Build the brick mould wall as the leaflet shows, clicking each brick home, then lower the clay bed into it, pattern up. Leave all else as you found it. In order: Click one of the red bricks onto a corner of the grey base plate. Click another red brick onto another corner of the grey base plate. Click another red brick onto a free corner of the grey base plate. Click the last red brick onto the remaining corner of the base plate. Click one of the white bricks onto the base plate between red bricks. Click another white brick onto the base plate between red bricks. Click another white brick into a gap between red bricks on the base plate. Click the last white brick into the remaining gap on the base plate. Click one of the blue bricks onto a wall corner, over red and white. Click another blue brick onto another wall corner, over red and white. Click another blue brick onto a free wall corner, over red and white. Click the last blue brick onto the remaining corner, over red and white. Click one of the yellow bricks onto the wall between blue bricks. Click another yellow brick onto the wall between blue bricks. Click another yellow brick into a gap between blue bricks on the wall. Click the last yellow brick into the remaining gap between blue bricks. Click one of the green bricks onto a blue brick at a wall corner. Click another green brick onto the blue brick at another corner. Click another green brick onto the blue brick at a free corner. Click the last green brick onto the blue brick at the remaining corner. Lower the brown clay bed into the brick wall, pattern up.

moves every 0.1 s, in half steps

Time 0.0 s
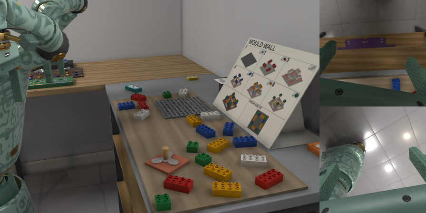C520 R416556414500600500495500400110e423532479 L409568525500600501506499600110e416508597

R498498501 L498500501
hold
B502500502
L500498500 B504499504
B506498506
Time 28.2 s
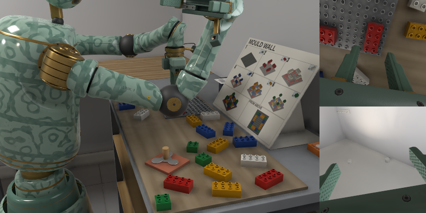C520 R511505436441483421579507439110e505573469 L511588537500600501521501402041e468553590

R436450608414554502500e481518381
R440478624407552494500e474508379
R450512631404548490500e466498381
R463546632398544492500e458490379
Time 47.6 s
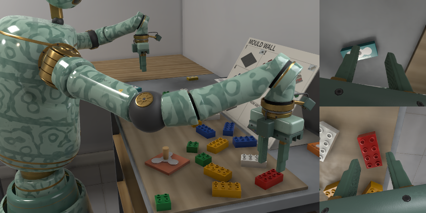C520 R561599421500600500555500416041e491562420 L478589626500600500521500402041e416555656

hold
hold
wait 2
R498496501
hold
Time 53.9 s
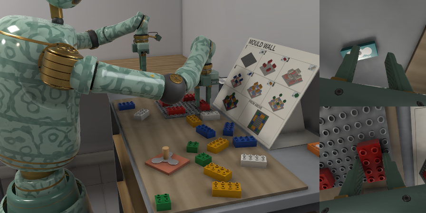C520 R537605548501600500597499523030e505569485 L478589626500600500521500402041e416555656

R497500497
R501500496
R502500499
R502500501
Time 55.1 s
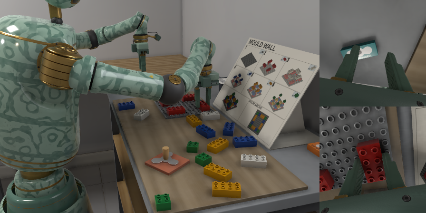C520 R537606548501600501597499523030e505570485 L478588626500600500521500402041e416555656

R499514498
R499506498
R499504498
hold
hold
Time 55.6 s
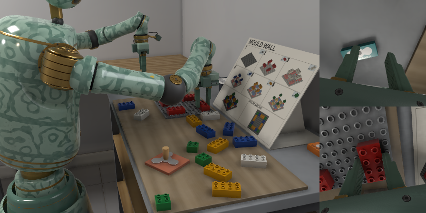C520 R537606548501600501597499523030e505570485 L478589626500600500521500402041e416555656

hold
R498504499498500501511
hold
R500502500
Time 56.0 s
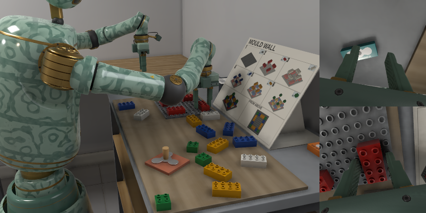C520 R537607548500600500597500523041e505570485 L478589626500600500521500402041e416555656

hold
R498494501
R498476501
R495458497502502499500
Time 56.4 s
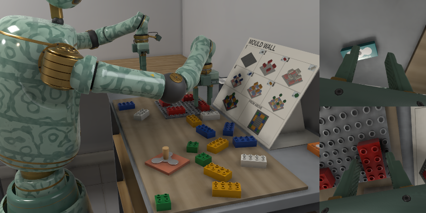C520 R537604548501600500597499523041e505568485 L478589626500600500521500402041e416555656

R469446492502512499500
R436446486500522500500
R410460480501528502500
R394476476501532502500
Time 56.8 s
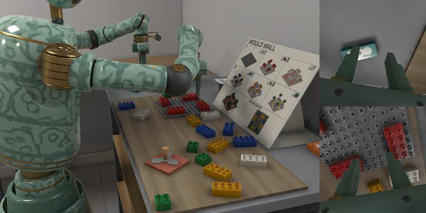C520 R522594545501600501600499507041e508561477 L478589626500600500521500402041e416555656

R387488472499534502500e506474453
R385496471499534502500e504478462
R385500473499534502500e502476470
R385504473499536502500e503474481
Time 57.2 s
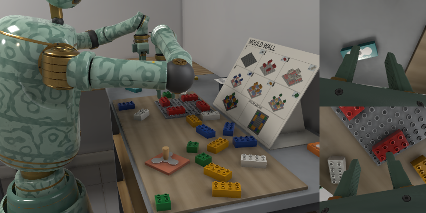C520 R499594539501600500598499482041e509555468 L478589626500600500521500402041e416555656

R390508475499536502500e502478491
R403514478501534504500
R427518484501528504500
R451522488499522502500
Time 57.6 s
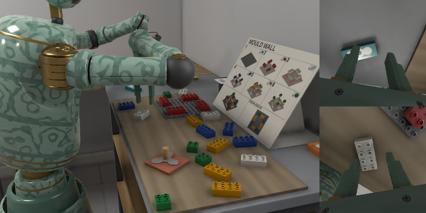C520 R481597534500600500592500460041e510552467 L478589626500600500521500402041e416555656

R476514494498514501500
R491506498501506502500
hold
hold
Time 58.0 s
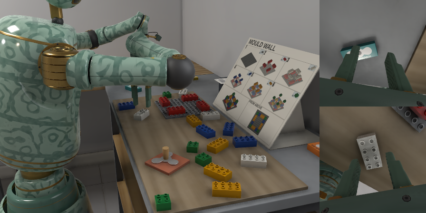C520 R479598533500600500590500456041e510552467 L478589626500600500521500402041e416555656

R496518501
R493536504
R492540502500498500500
R498532501e496534501
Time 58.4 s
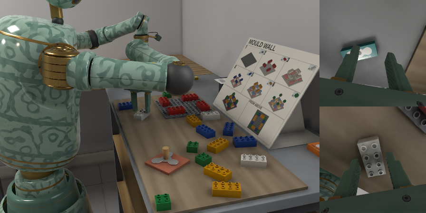C520 R478605534500600500590500457041e509557468 L478589626500600500521500402041e416555656

R500524500e496528499
R500516500e498518499
hold
R498502499
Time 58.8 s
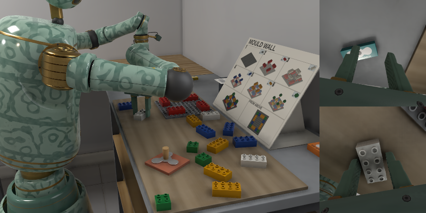C520 R479608534500600500590500457041e509561468 L478589626500600500521500402041e416555656

hold
hold
R500498500500500500460
hold
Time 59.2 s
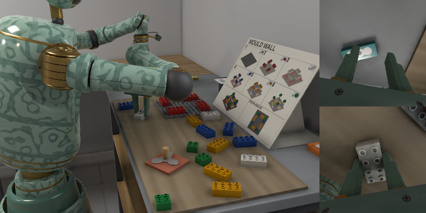C520 R479608534500600500590500457030e509561468 L478589626500600500521500402041e416555656

hold
hold
R500496500
R500484500499496498500
R502470501499490498500
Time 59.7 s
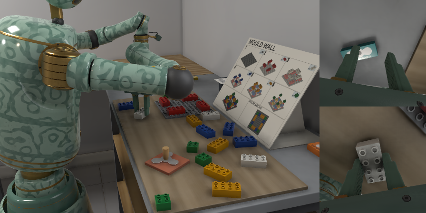C520 R479606534500600500591500459030e509560468 L478589626500600500521500402041e416555656

R512458507500478500500
R524452514501468502500
R544460524500464500500e501492512
R560472532500462500500
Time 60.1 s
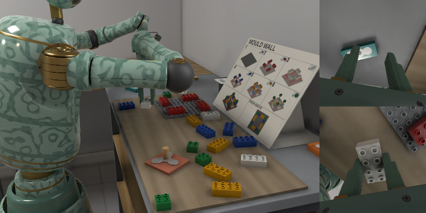C520 R486597538500600500598500481030e509555469 L478589626500600500521500402041e416555656

R567488536500462500500
R568496538502464499500
R561504536501464498500
R551508528501464498500e492532525
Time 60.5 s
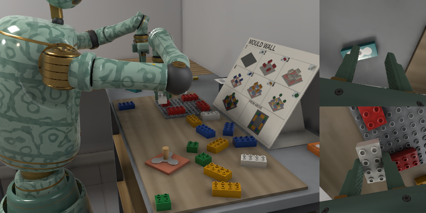C520 R499597546499600500600501508030e509558475 L478589626500600500521500402041e416555656

R538512519501468498500
R524516512499476498500
R512512505499486498500
hold
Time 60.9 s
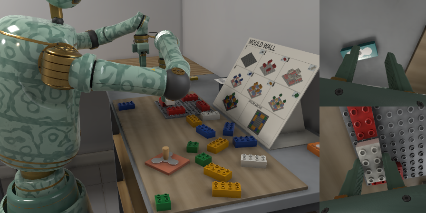C520 R504599549500600500597500523030e507563478 L478589626500600500521500402041e416555656

hold
hold
R499506498493500498500
R499512498487500497500
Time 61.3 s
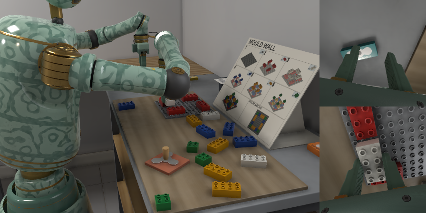C520 R504600548501600497597500523030e507563478 L478589626500600500521500402041e416555656

R499510498489500497500
R498506499
R498504501500500500500
R497502505502500501500
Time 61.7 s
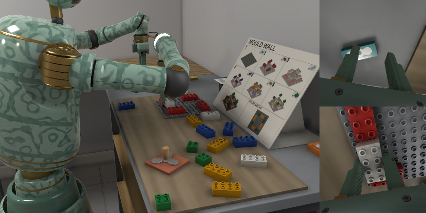C520 R504602548502600494597500523030e507562480 L478589626500600500521500402041e416555656

R499506504509500502500
R498510501513500503500
R497514497
R497516497
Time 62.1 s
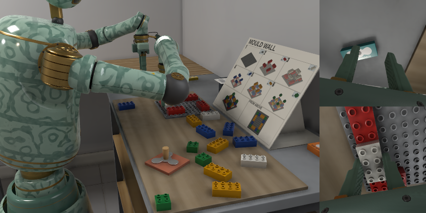C520 R504604549500600500597500523030e507567478 L478589626500600500521500402041e416555656

R499512498
R500506500
R502502499
hold
R502502499
R502504499
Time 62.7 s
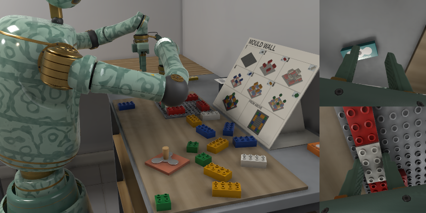C520 R504606549500600500597500523030e506568478 L478589626500600500521500402041e416555656

R500508500
R500512500e496520499
R500522500
R499528498500498500500
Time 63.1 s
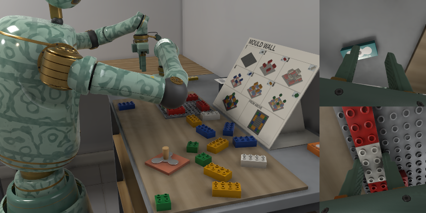C520 R504607549500600500597499523030e506570478 L478588626500600500521500402041e416555656

R499526498
R499522498
R499514498
R500506500
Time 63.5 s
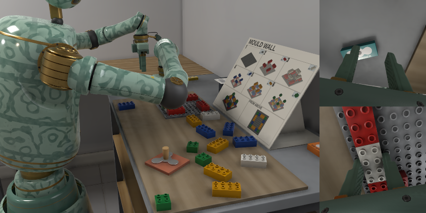C520 R504607549501600501597499523030e506570478 L478589626500600500521500402041e416555656

R500504500
hold
hold
R499504498500500500511
hold
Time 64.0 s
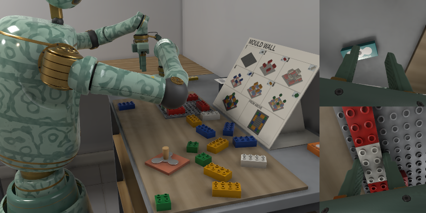C520 R504607549501600500597499523042e506570478 L478589626500600500521500402041e416555656

hold
hold
R500496500
R500478500
R500460500500498500500
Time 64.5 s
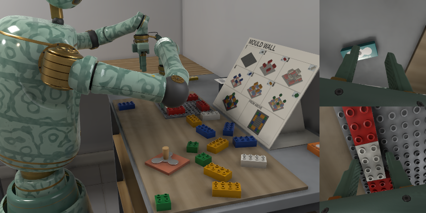C520 R504604549501600501597499523041e506569478 L478589626500600500521500402041e416555656

R503456497500490500500
R511462493501478502500
R521470486501470502500
R530474480500464500500
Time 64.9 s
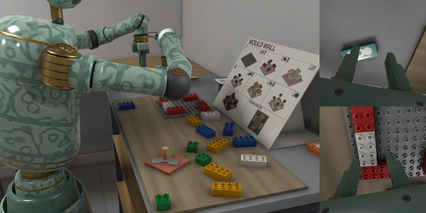C520 R507597547500600501592500540041e508563477 L478589626500600500521500402041e416555656

R536482474500462500500e503488481
R538488473500462500500e504486476
R540490473500462500500e502490477
R540492473500462500500e501498481
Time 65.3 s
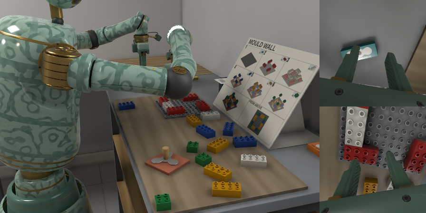C520 R516594541500600501577500564041e509561472 L478589626500600500521500402041e416555656

R542496472500462500500e501496481
R540500473500462500500e501500481
R542498472499462498500e500502484
R542500470499462498500e500500484
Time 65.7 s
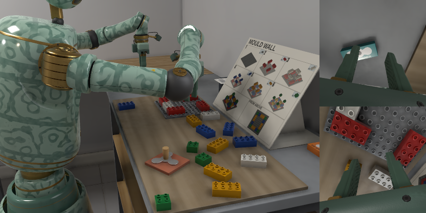C520 R525594536500600500556500583041e509561468 L478589626500600500521500402041e416555656

R540500471500462500500
R540502473500462500500e499502488
R539504475500462500500e499502490
R537504476500462500500
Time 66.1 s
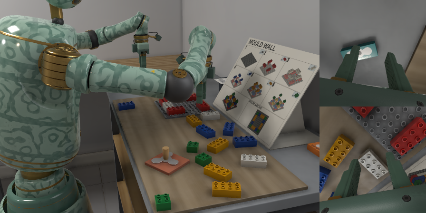C520 R534595530499600500530500595041e509561465 L478589626500600500521500402041e416555656

R531504477499462498500
R528506480499462498500e498504494
R523508484500462500500e499504496
R517510487500462500500
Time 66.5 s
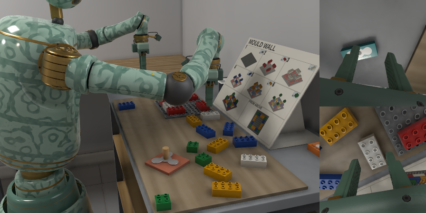C520 R540596526499600500503500600041e508563464 L478589626500600500521500402041e416555656

R511512493500468500500
R507510496499476498500
R503506497499486498500e499502498
hold
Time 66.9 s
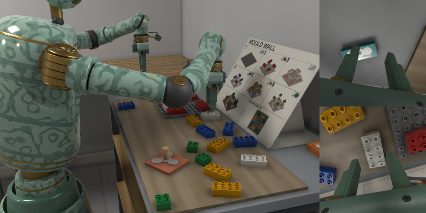C520 R541598526500600500487500599041e508565465 L478589626500600500521500402041e416555656

hold
hold
R495516503
R493534504500498500500
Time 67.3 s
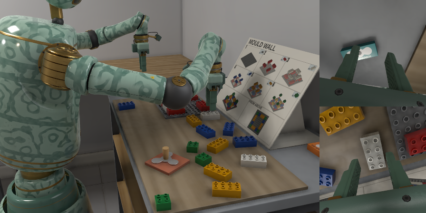C520 R541601526500600500487500599041e508566464 L478589626500600500521500402041e416555656

R495540503
R496532501
R498522501
R498516501
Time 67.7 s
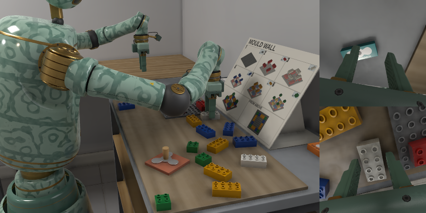C520 R541607526500600500487500599041e506571465 L478589626500600500521500402041e416555656

hold
R499502498
hold
hold
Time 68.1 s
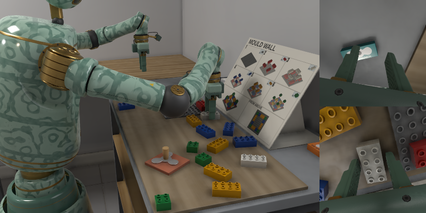C520 R541608526500600500487500599041e506572465 L478589626500600500521500402041e416555656

R500498500500500500460
hold
R498498501
hold
R498496499
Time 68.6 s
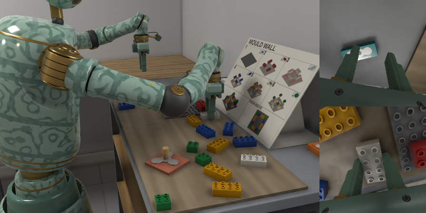C520 R541608527500600500487500599030e506572465 L478589626500600500521500402041e416555656

R499480498
R497462503
R479448522502498499500
R461450541500494500500
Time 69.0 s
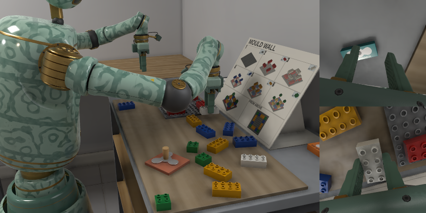C520 R539601528500600500486500599030e507567465 L478589626500600500521500402041e416555656

R447468558501490502500
R442488563501488502500
R451504550502490499500
R466512534502492499500
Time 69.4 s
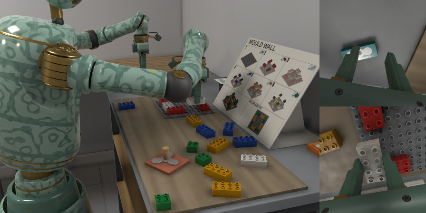C520 R528598540500600500479500598030e508564472 L478589626500600500521500402041e416555656

R484510517
Re496510509
hold
R498498499
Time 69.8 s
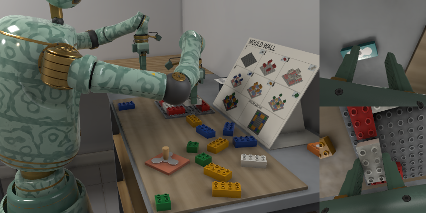C520 R526599542500600501477499597030e507566474 L478589626500600500521500402041e416555656

hold
hold
R499504498502500491500
R501510498502500485500
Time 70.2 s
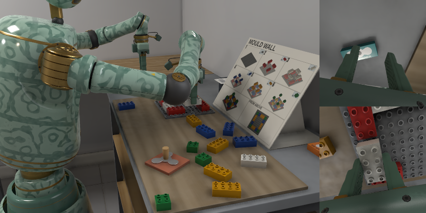C520 R526599542502600501477499597030e507566473 L478589626500600500521500402041e416555656

R501512498501500489500
R498508501
R496504499
R494502500501500502500
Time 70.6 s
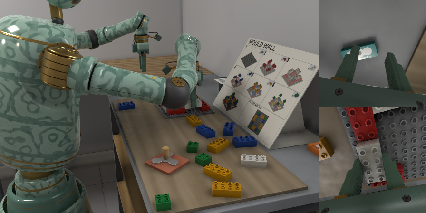C520 R526602542507600502477500597030e507569472 L478589626500600500521500402041e416555656

R496504499498500509500
R498510501497500513500
R499514498
R499516498
